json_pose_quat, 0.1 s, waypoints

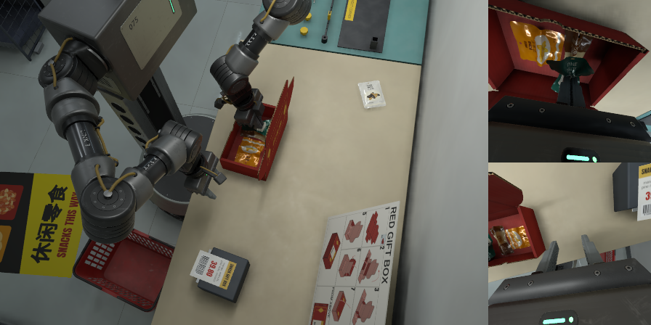R 415 -261 159, 25 4 -97, 15 -99 0, 45. L 411 10 79, 28 5 -96, -15 99 0, 2. Base. Camera 776 -540 1288, -26 31 -91, 88 47 -9
{"right": {"position": [0.415, -0.261, 0.159], "rotation": [0.010, -0.989, -0.076, -0.127], "gripper": 0.045}, "left": {"position": [0.411, 0.010, 0.079], "rotation": [0.145, -0.075, 0.987, 0.014], "gripper": 0.002}, "base": [0.000, 0.000, 0.000]}

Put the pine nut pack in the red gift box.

{"right": {"position": [0.416, -0.259, 0.160], "rotation": [0.010, -0.988, -0.081, -0.129]}, "left": {"position": [0.412, 0.013, 0.051], "rotation": [0.143, -0.093, 0.985, 0.010], "gripper": 0.000}, "base": [-0.001, 0.000, 0.000]}
